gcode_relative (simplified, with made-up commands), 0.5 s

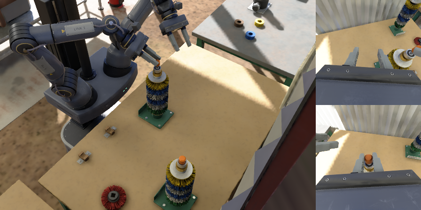R 434 -1 1081, 80 24 -54, 29 -96 0, 21. L 470 138 1078, 72 -31 -62, -40 -92 -1, 49. Base. Camera 971 -731 1894, -37 52 -77, 81 59 0

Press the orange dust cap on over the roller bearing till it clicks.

T1 G91 G1 X0.8 Y-0.1 Z-8.0 A0.0 B0.0 C0.0 S0.0
